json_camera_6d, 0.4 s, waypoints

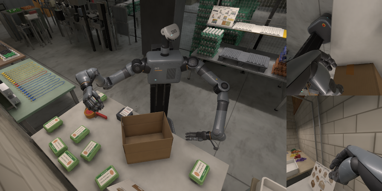R -237 60 831, 68 71 19, -15 38 -91, 5, tips 17 36 124, 24 58 125, 6 57 125, -14 58 121. L 355 335 1155, -100 6 -1, 0 -20 -98, 52, tips 17 -12 123, 27 -80 124, 6 -81 124, -16 -82 121. Base. Camera 1154, -4 -73 -68
{"right": {"position": [-0.237, 0.060, 0.831], "rotation": [0.720, -0.587, -0.369, -0.154, 0.383, -0.911], "gripper": 0.005, "thumb": [0.017, 0.036, 0.124], "index": [0.024, 0.058, 0.125], "middle": [0.006, 0.057, 0.125], "ring": [-0.014, 0.058, 0.121]}, "left": {"position": [0.355, 0.335, 1.155], "rotation": [0.065, 0.979, -0.196, 0.002, -0.196, -0.981], "gripper": 0.052, "thumb": [0.017, -0.012, 0.123], "index": [0.027, -0.080, 0.124], "middle": [0.006, -0.081, 0.124], "ring": [-0.016, -0.082, 0.121]}, "base": [0.000, 0.000, 0.000]}

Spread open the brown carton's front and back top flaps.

{"right": {"position": [-0.236, 0.059, 0.831], "rotation": [0.721, -0.587, -0.369, -0.154, 0.383, -0.911], "gripper": 0.005, "thumb": [0.017, 0.036, 0.124], "index": [0.025, 0.058, 0.125], "middle": [0.006, 0.058, 0.125], "ring": [-0.014, 0.058, 0.121]}, "left": {"position": [0.355, 0.335, 1.156], "rotation": [0.066, 0.978, -0.196, 0.003, -0.196, -0.981], "gripper": 0.052, "thumb": [0.017, -0.012, 0.123], "index": [0.026, -0.080, 0.124], "middle": [0.006, -0.081, 0.125], "ring": [-0.016, -0.082, 0.121]}, "base": [0.000, 0.000, -0.124]}
